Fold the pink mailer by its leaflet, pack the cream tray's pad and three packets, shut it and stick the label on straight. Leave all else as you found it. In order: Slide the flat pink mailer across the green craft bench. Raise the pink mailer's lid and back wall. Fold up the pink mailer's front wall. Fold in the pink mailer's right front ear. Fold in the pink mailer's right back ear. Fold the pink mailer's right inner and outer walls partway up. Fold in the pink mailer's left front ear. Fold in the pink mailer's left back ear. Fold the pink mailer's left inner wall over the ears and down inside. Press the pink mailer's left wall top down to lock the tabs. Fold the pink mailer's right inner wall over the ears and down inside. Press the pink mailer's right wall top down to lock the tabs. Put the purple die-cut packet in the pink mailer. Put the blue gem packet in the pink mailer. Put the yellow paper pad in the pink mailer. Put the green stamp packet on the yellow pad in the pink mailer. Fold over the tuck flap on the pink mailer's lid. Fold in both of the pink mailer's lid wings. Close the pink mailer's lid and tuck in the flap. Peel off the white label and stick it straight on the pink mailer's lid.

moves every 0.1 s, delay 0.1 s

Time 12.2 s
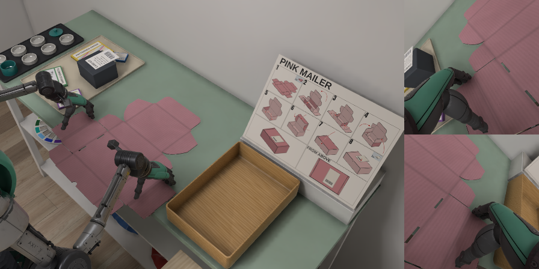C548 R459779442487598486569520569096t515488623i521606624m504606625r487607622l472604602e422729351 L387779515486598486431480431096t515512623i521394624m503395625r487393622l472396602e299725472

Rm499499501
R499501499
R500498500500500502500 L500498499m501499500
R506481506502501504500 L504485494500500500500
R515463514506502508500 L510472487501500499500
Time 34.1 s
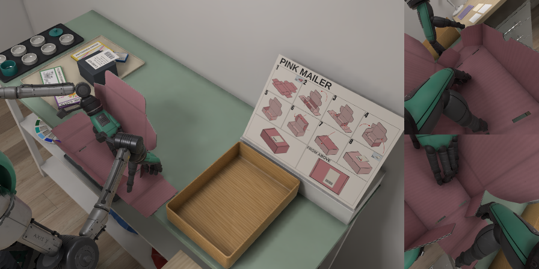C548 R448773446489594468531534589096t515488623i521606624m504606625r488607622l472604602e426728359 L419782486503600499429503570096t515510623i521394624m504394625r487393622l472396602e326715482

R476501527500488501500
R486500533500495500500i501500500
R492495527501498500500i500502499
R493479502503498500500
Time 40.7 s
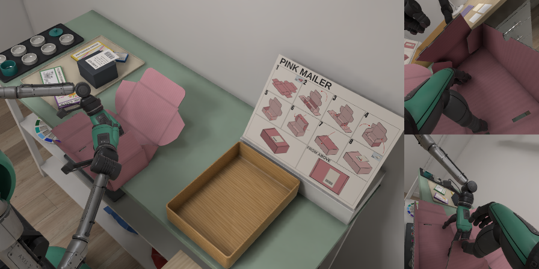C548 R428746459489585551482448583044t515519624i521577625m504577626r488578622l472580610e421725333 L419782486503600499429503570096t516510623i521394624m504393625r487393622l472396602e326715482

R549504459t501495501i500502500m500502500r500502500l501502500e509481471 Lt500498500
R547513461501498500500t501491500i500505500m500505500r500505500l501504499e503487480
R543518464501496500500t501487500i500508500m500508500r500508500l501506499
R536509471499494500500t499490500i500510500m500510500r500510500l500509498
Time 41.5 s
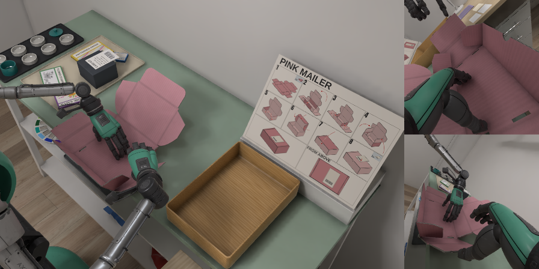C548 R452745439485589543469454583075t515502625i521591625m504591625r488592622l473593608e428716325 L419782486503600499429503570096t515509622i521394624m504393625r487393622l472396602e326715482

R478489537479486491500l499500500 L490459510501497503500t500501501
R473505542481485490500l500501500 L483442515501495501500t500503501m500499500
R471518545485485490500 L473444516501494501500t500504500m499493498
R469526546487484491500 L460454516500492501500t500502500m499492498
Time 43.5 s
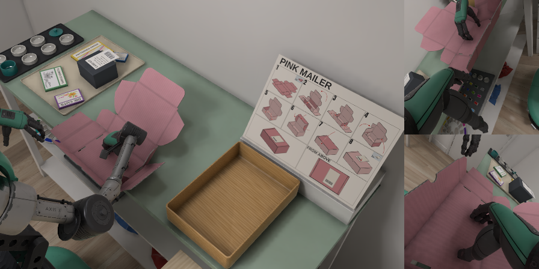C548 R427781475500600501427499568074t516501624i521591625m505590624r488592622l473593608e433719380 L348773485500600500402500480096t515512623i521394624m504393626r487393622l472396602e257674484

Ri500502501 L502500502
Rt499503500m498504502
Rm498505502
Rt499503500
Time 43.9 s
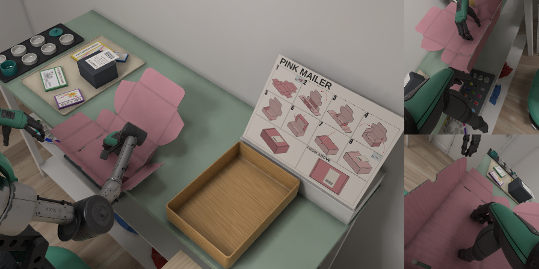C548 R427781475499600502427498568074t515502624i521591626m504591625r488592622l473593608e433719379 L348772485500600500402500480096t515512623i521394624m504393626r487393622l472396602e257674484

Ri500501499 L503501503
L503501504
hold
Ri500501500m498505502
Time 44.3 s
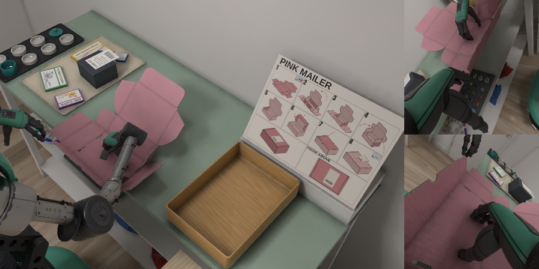C548 R427781475500600502427499568075t515501624i521592625m504590625r488592622l473593608e433719379 L348773486500600500402500480096t515512623i521394624m504393626r487393622l472396602e257674484

Rm498506502
Rt499504501i500499500
L506505490500493501500
Rm497507502 L515510473500482501500
Rt499505501 L525510472500474500500
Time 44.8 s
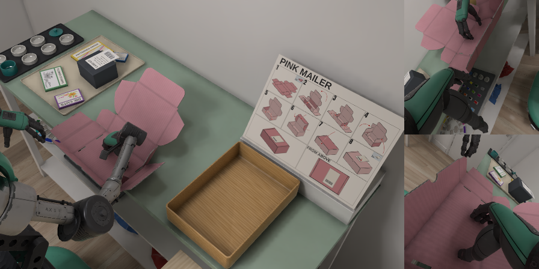C548 R427781475500600502427499568075t515501624i521592625m504590625r488592622l473593608e433719379 L349774483500600500403500474096t515512623i521394624m504393626r487393622l472396602e257676483

L532507486500473499500
Rm498508502 L537505503500475500500
L540503514500477500500
L542501518500481501500
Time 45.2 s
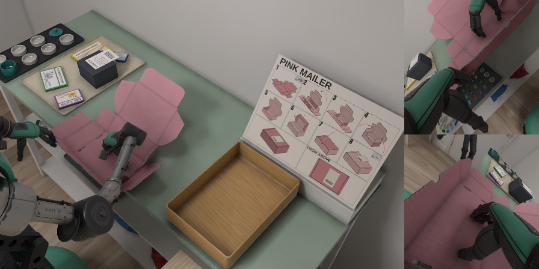C548 R427781475500600501427499568074t515502625i521591625m504591625r488592622l473593608e433719379 L362777478500600500419500441096t515512623i521394624m504394626r488393622l472396602e259700473

L542501517500485501500
Rm498508502 L543500510500491500500m500499499
L543500500
Rm498509503 L540500487
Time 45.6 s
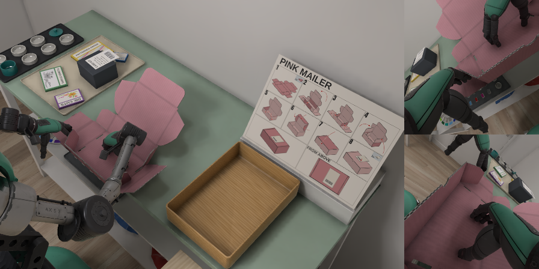C548 R427781475500600501427499568074t515502625i521591625m504591625r488592622l473593608e433719379 L381776483500600500432500427096t515512623i521395624m504393625r488393622l472396602e278721466

Rt499505500 L533501476
L522501469
L509501467
Rm497509502 L504490485499500501500i501499500e506504498
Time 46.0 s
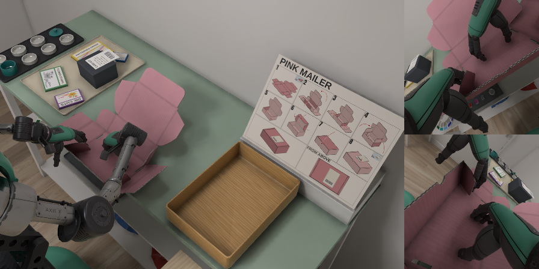C548 R427781475500600502427498568074t515503624i521591625m504591626r488592622l473593608e433719379 L390776473500600500432500427096t515512623i521394624m504393625r488393622l472396602e287727462

L506474513497500503500
Rt499504500 L508460533495501505500
L505454536493501507500
Rt499504500 L500459539492502508500
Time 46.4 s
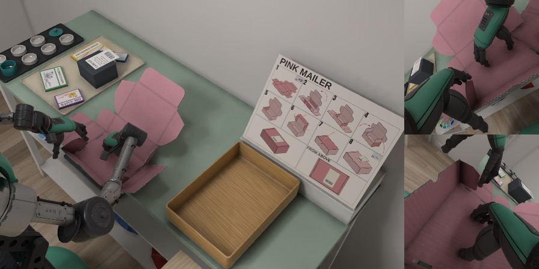C548 R427781475499600502427498568074t515503624i521591625m504591626r488592622l473593608e433720379 L391765477496600496431494427096t515512623i522395624m504393625r488393622l472396602e291727464

Rm497509501 L496468544491503509500i499499500
L492480552490504510500
L490490558490504510500
L494500560492504508500
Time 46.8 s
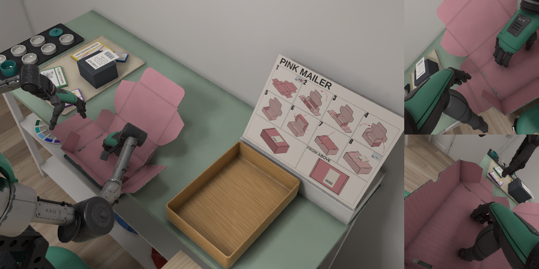C548 R427781474500600502427498568074t515503624i521591625m504591625r488592622l473593608e433720379 L388753494483597484430476432096t515512623i521394624m504393625r488393622l472396602e297722475

L501508557494503506500
L511519551496502504500
Rt499503501m498510502 L520528547
L524538537
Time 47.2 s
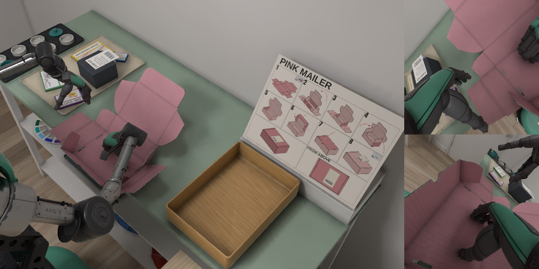C548 R427781475500600502427498568074t515502624i521591625m504591625r488592622l473593608e433720379 L390758518474594476430465438096t515512623i521394624m504393625r488393622l472396602e308717483

L523545526
L520538506
L518521485
Rm497510501 L508507471502501499500
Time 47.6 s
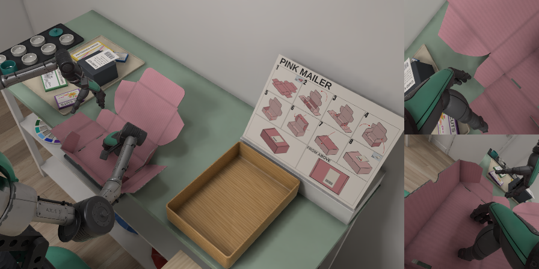C548 R427781475500600502427499568074t515502625i521591625m504591625r488592622l473593608e433720379 L398771521474594476430465438096t515512623i521394624m504393625r488393622l472396602e317718482

L491502467501502499500
Rm497511501 L480503465499508500500i502503501
L477504467499515501500i503503502e467503496
Rt499503500 L485503469499521501500i502503501
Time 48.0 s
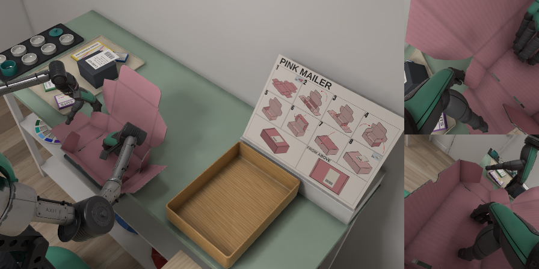C548 R427781475500600501427499568074t515502625i521591625m504591625r488592622l473593608e433720379 L393771509474594479426467442096t515512623i520394624m504393625r488393622l472396602e309721479

L495503469499525501500i502502501
L510502471499523501500
L523502475499517501500
L532501483499510500500
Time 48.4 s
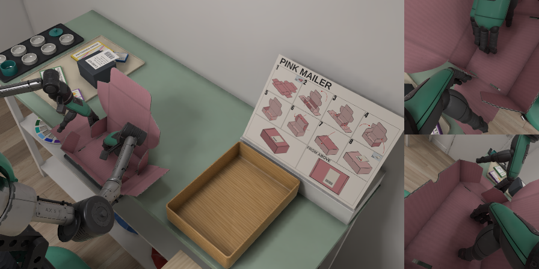C548 R427781475500600502427499568074t515503624i521591625m504591625r488592622l473593608e433720379 L392772497468594489412466468096t515512623i522396625m504393625r488393622l472396602e303721478

L536501493i500498500
L519490496500502498500
L491473494501503496500
Rt499502500m497511502 L470461495502505491500i499499500m501500501
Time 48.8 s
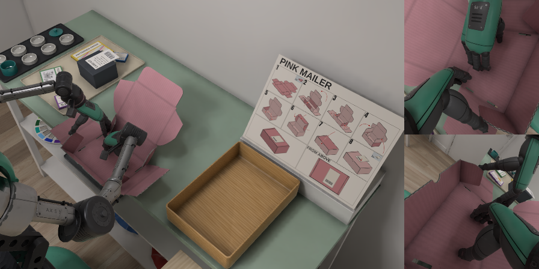C548 R427781475500600501427499568074t515503624i521591625m504592625r488592622l473593608e433720379 L400767492470595492409469474096t515512623i522396625m504393625r488393622l472396602e310721478

L466459500502507486500i499500500m500502500r500501500
L462470507502509481500t500495501i499506500m500507500r500506500l500504502
L455486512502510476500t500489501i500512501m500512500r500512500l500509504
L450500515502510473500t500488501i500513500m500513500r500512500l500508504
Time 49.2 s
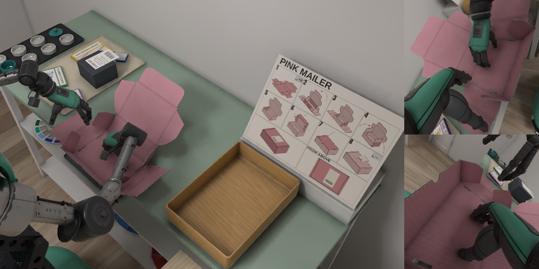C548 R427781475500600502427499568074t515502624i521591625m504591625r488592622l473593608e433720379 L388754492490599498402490483095t515509624i521400625m504398625r488397622l472398603e291718479

L451507515502510472500t500487500i500512500m500512500r500512500
L459510514502508473500t499488500i500512500m500512500r500512500l500505503
L471512513502504477500t499488500i500513500m500512500r500512500l501510503e464466488
L480514513501501480500t500488500i500505500m500512500r500512500l501510502e481503470
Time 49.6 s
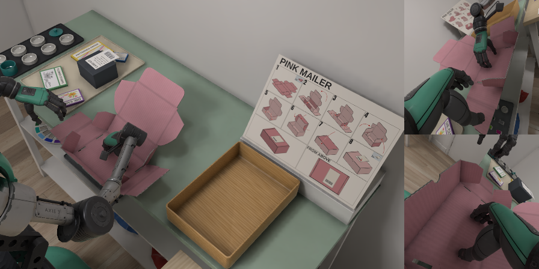C548 R427781475500600502427498568074t515502624i521591625m504591625r488592622l473593608e433720379 L370757497531595500405531497060t515492624i521418625m504416625r488415622l472408608e256696473

L482516512501500481500t500496500i500505500m500505500r500505500l500510501e492535449
L482525511501500480500t500497500m500504500r500504500l499506499
Rt499502501 L483537509500500479500t500502500i500501500m501500500
L491549505500499483500t500495500i500502500m500502500
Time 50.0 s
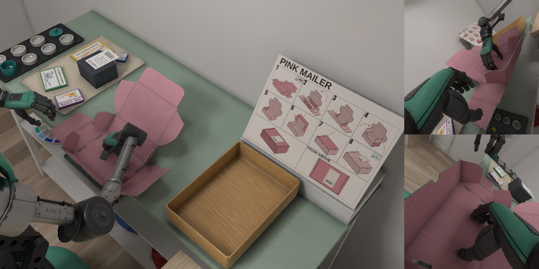C548 R427781474500600502427498568074t515503624i521591625m504591625r488592622l473593608e433720379 L364764500553585502415553498049t515486624i521422625m504422625r488421622l473420610e255708456

L499556502500499489500t500499500i500501500m500501500
Rt500501500 L503542500500500495500t500497500i500502500
Rm498512501 Li500501500
hold
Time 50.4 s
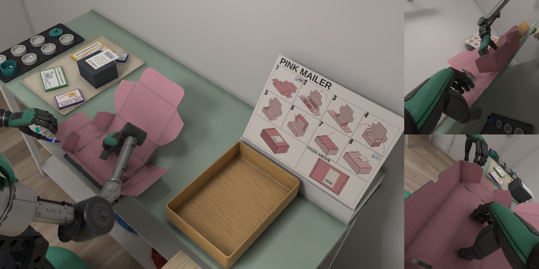C548 R427781475500600502427499568074t515502625i521591625m504591625r488592622l473593608e433720379 L363781501565576502424565498045t515484624i521423625m504423625r488422622l472421609e269725442

L501501502
L502502502
L509506507i500499500
L518510512e514505512
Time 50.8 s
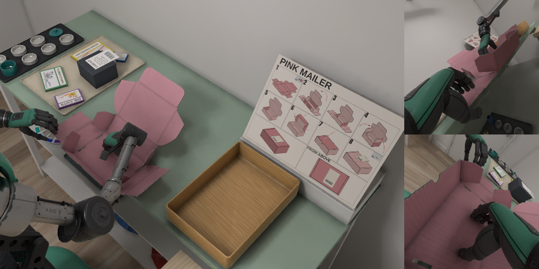C548 R427781475500600502427499568074t515503624i521591625m504591625r488592622l473593608e433720379 L364782501565576502424565498045t515483624i521424625m504423625r488422622l472421609e271725443

L523509514500499500500e517506515
L522503514e514505513
Rm497512501 L514491511
L505477508500501501500
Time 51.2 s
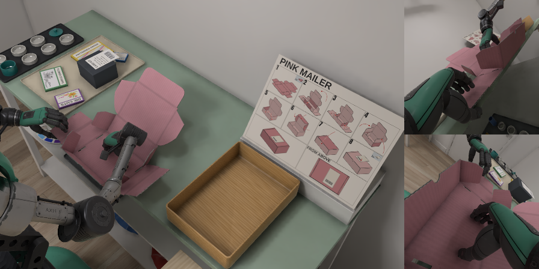C548 R427781475500600502427499568074t515503624i521591625m504591625r488592622l473593608e433720379 L372782506565576503424565497045t515484624i521423625m504423625r488422622l472421609e276727448

L502469508500511502500
Rt499500500 L506468509500521504500
L511465507500522506500
L515461501500516508500
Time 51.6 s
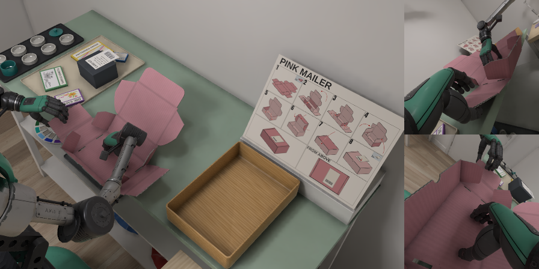C548 R427781475500600502427499568074t515502624i521591625m504591625r488592622l473593608e433720379 L373769508560579490422561514046t515484624i521423625m504423625r488422622l472421609e274722461

L521458491501505508500e488479523
L526458483501495506500e483479514
L530462475500493504500t500498500
L534467472500495502500
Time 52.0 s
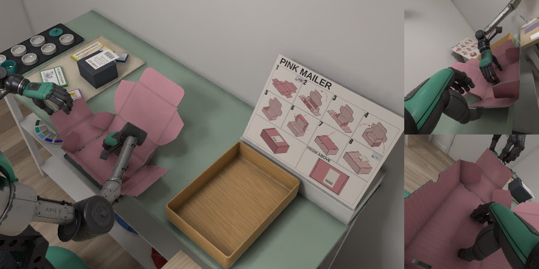C548 R427781475500600502427499569075t515502624i521591625m503593625r488592622l473593608e433720379 L382752501552585491417553515046t514484625i521423625m504423625r488422622l472421609e268713468

Rm498511502 L538475469
L540482467t500497499
L539490467
Rm499510502 L535496471t501500500i500498500m500497500r500498500l500497500
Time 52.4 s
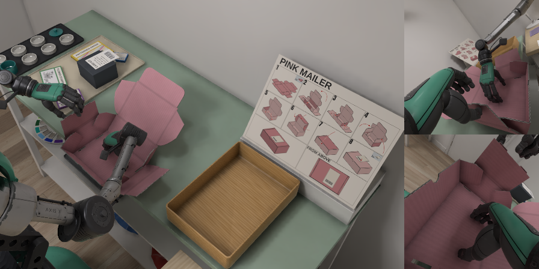C548 R427781475500600502427498569075t515502624i521591625m503593625r488592622l473593608e433720379 L398744487552585492416553514045t514483624i521423625m504423625r488422622l472421609e273713473

L511499494t501504500i500495500m500495500r500495500l500495500
Rm499509501 L483500521t502502500i500498500m500498500r500498500l500498500
Rm499508501 L466506538t501507500i500494500m500494500r500494500l500495500
L464514540t501504500i500499500m500499500r500499500l500499500
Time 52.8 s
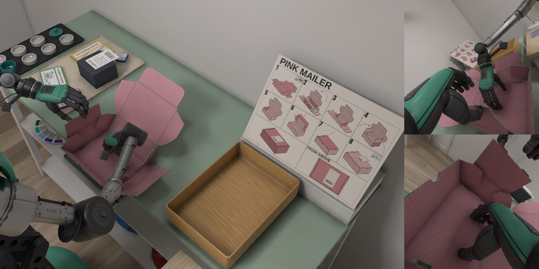C548 R427781475500600502427498569075t516502624i521591625m504594626r488592622l473593608e433720379 L396743489552585492416553514051t515486624i521419625m504420625r488419622l472417609e273713473

L468524537499502499500t501509500i500495500m500494500r500495500l500495500
Rt498501501m499507502 L472533532499505497500
L474539529499507496500t500503500
R501513497t498499500i500502500m499509501r500502500l500502499 L476539527499507496500t499499500m500499500
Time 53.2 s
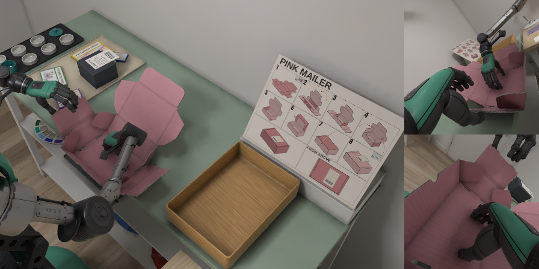C548 R427781475500600502427499569075t516502625i521591625m504593625r488592622l473593608e433720379 L383753502554583489419555517065t516495624i521415625m504414625r488414622l472411609e270714469

R502493496497499500500t498497500i500504500m499512501r500504500l500504499 L484526519499505498500r500499500
R504468495498497500500t498499500i500497500m500503501r500499500l500494502 L494512509
R511448495499495500500t500503500i500494500m501499499r500496499l500490502
R520444491499493500500t501502500i500494500m501499499r500496499l500495502
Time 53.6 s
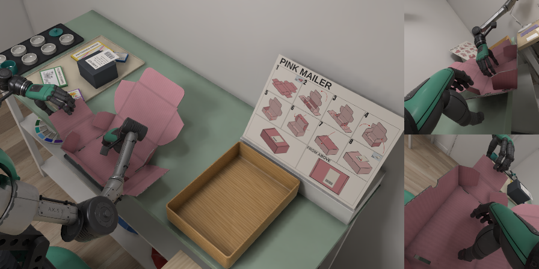C548 R428773474500600500426500567081t514500625i521592625m503600627r488593622l473591609e435719378 L378762508556581485421558521064t515493624i521414625m504414625r488413622l472411609e274718468

R533457486499490500500t501502499i500494500m500498499r500496500l500499499
R544472483500488500500t501502499i500494500m500496499r500495500
R550489481500489500500t500503500m500496500r500494500l500499499
R548501482499490501500t500505500i500495500m500495500r500495500l499496500
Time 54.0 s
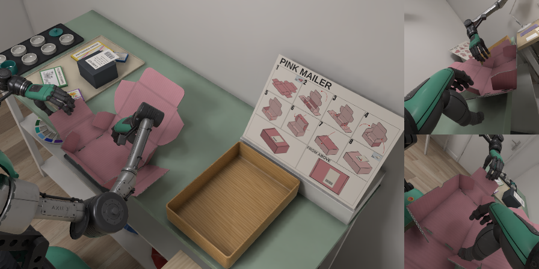C548 R443758468501600500417500556071t515504624i521583625m504596625r488587621l473586609e443712377 L378762508556582485421558521064t515493624i521414625m504414625r488413622l472411609e274718468

R536514487499493500500t500506500i500495500m500495500r500495500l499494500
R521523493500496500500i500495500m500495500r500495500l500495500
R509531499t500505500i500495500m500495500r500495500l500495500
R504533501t500505500i500495500m500495500r500495500l500495500
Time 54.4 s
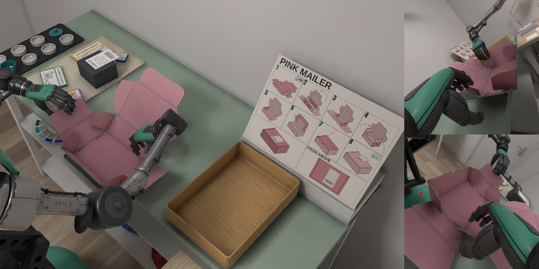C548 R456765463500600500412500548059t515510624i521578625m504590625r488581621l472580609e445708379 L378762508556582485421558521064t515493624i521414625m504414625r488413622l472411609e274718468

R501524502t500505500i500495500m500495500r500495500l500495500
Rt500504500i500495500m500495500r500495500l500495500
Rt500504500i500495500m500495500r500495500l500495500
Rt500504500i500495500m500495500r500495500l500495500
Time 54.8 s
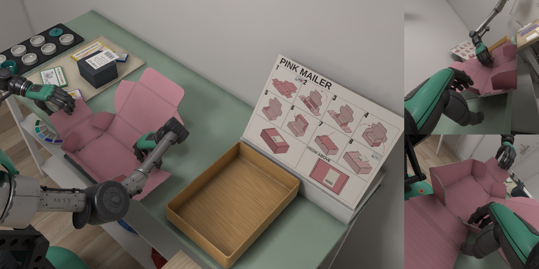C548 R456773464500600500412500548048t515515624i521572625m504584625r488575621l472574609e443709383 L378762508556582485421558521064t515493624i521414625m504414625r488413622l472411609e274718468

Rt500504500i500495500m500495500r500495500l500495500
Rt500504500i500495500m500495500r500495500l500495500
Rt500504500i500495500m500495500r500495500l500495500
Rt500504500i500495500m500495500r500495500l500495500 L499500498
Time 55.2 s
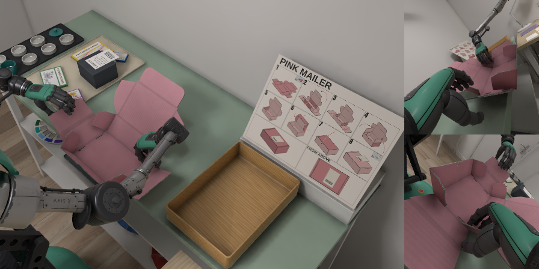C548 R456773464500600500412500548036t515520624i521565625m504577625r488568621l472567609e443709383 L378762508556582485421558521064t515493624i521414625m504414625r488413622l472411609e274718468

R499500499t500504500i500495500m500495500r500495500l500495500
Rt500505500i500495500m500495500r500495500l500495500
Rt500505500i500495500m500495500r500495500l500495500
Rt500505500i500495500m500495500r500495500l500495500
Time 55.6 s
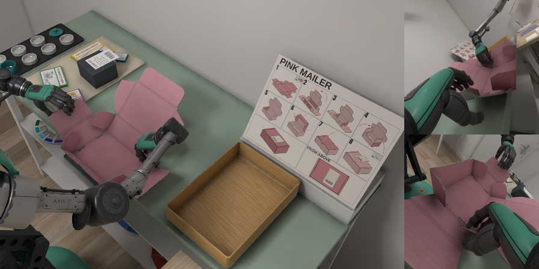C548 R456773464500600500412500548025t515525624i521559625m504571625r488562622l472561609e443710382 L378762507556582485421558521064t515493624i521414625m504414625r488413622l472411609e274718467

Rt500505500i500495500m500495500r500495500l500495500
Rt500505500i500495500m500495500r500495500l501495500
Rt500505500i500494500m500495500r500495500l501495500
Rt500502500m500495500r500499500 Li500499500m500499500r500499500l500499500
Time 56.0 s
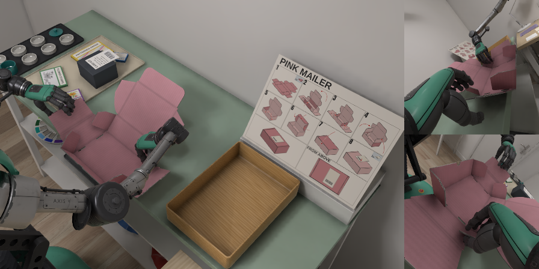C548 R456773464500600500412500548015t515530624i521554626m504566625r488558622l472555609e443710382 L378762508556582485421558521064t515493624i521414625m504414625r488413622l472411609e274718467

R500500501t500499500m500495500 L500498500t500501500i500498500
R500500502m500495500 L501495499
R499500502500499500500m500495500 Li500499500
Rm500495500 L500498500
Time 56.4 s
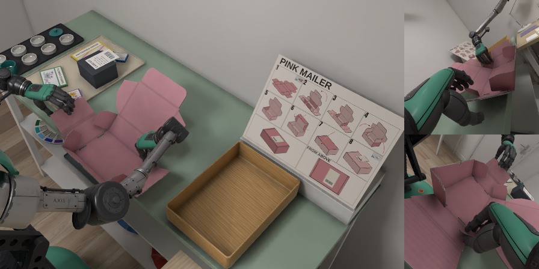C548 R456773464500600500412500548011t515529625i521551626m504560625r488557622l473553609e443709383 L378761507556582485421558521066t515494624i521413625m504413625r487412622l472410609e273718467

Rm500495500
Rm500495500
Rm500495500
Rt500511498i500493498m500499499r500498499l500496500
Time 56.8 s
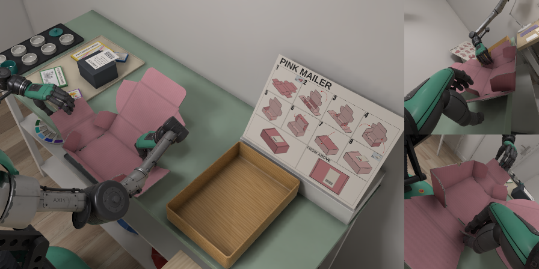C548 R455773465500600500412500547009t515529625i521551626m504554626r488557622l473553609e443709383 L378761507556582485421558521066t515494624i521413625m504413625r487412622l472410609e273717468

Rt502522493i499488495m500497497r500497499
Rt503530488i498484492m501494495r500496498 Lm500499500r500499500l500499500
Rt503525490i497483492m501493496l501498499 L509489495500497502500t500505500i500495500m500495500r500495500l500495498
Ri497482491l501498499 L521474489501492504500t500501500i500499500m500499500r500499500l500499500
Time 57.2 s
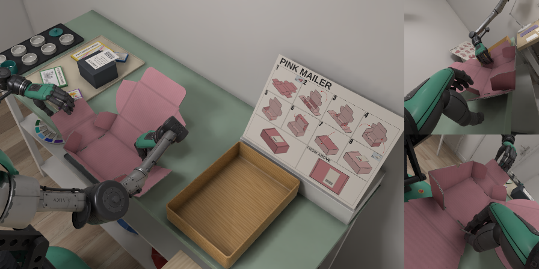C548 R455772465500600500412500547000t516536623i522549625m504552624r488553620l473549609e443709383 L379760507555582486420557520068t515495624i521412626m504412625r487411622l472410609e273717468

R496502497501502498500t502523491 L528466485501487505500t500505500i500495500m500495500r500495500l500495498
R489503495503504497500 L529468484501482504500t500505500i500495500m500495500r500495500l500495498e485477515
R486504495504505497500m500496498 L524476485501480503500e487475517
R488504496504504497500 L517483488501482501500
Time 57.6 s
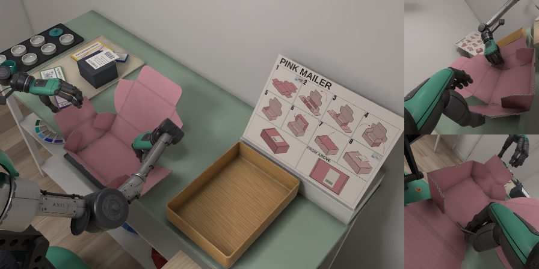C548 R453773464502600503414500550000t516536623i522549625m505551623r488553620l473548609e443711379 L389749502552586497415552505078t514500624i521406626m504406625r487406622l472405607e269712471

R490504497504503498500 L514488490500484500500t501501500e500507492
R490504497503503498500 L513490492500484499500e509533468
R487506497504504498500 L508493495500488500500e510533467
R485508497505505496500i497481491m500498500l499500500 L502497499500494500500
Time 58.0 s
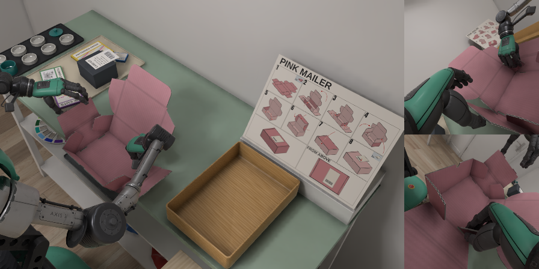C548 R449774463506599509416501555000t516537623i522549625m505550623r488553620l474548609e442715371 L394744498551585508416552485082t515502624i521405626m504405625r487404622l472404607e268713469

R483511498506506496500e495507479 L500499501
R483513500506506496500
R486514501505505496500
R490515500503503497500t501521492i497479490m500499500 Lt500499501
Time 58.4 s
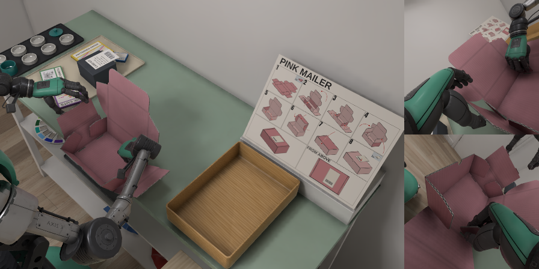C548 R443777463513598516421500562000t517538623i521550626m505550623r488553620l473548609e440718363 L394743499551586510416552483082t515502624i521405626m504405625r487404622l472404607e270717464

R494516499502501499500
R496517498
R498516497t500522491i497481491m500498498 Lt501498500
R499513498499500500500t502524489i498485493
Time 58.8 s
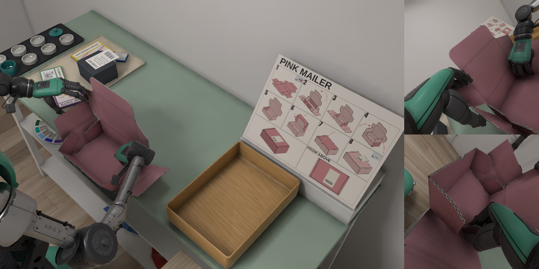C548 R442781463516597520423500564000t516536624i522548625m505549624r488553620l473548609e437720361 L394743498551586510416552483082t515502625i521405626m504405625r487404622l472404607e270717464

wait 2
R500512498
hold
Lt501500500
L502501502
hold
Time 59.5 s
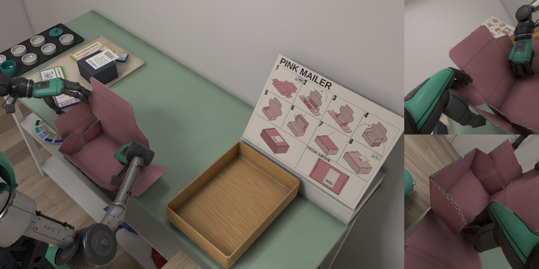C548 R441781463516597519423500564000t515536623i519548625m504549622r488553620l473548609e437720361 L394743498551586510416552483081t515501625i521405626m504405625r487404622l472404607e270717465

L502501502
hold
hold
Le499497504
Lt499500500e495487515
